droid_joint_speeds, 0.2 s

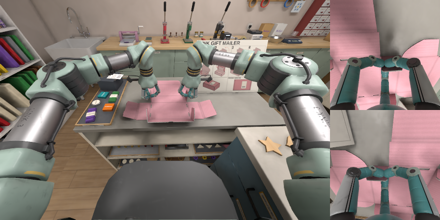R joints 101 23 -100 75 -114 102 49, 608 -132 898, 9 0 -100, -87 49 -8, 2, tips 0 -10 132, 6 1 131, -9 5 132. L joints 97 17 -92 72 -123 109 51, 605 87 899, 9 1 -100, 86 51 8, 3, tips 0 7 133, 9 -5 132, -10 -6 133. Torso joints 255. Base. Head 0 45. Camera 108 0 1293, 70 0 -71, 0 -100 0

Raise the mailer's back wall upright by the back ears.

[-0.03, 0.29, 0.03, 0.90, -0.62, -0.38, 0.89, 1.00, 0.000, 0.002, -0.005, -0.002, 0.007, 0.002, 0.006, -0.002, -0.006, -0.07, 0.29, 0.03, 0.92, -0.57, -0.33, 0.84, 1.00, 0.000, -0.045, -0.036, -0.054, 0.030, -0.058, 0.058, 0.034, -0.061, 0.000, 0.000, 0.000, 0.00, 0.00, 0.00]
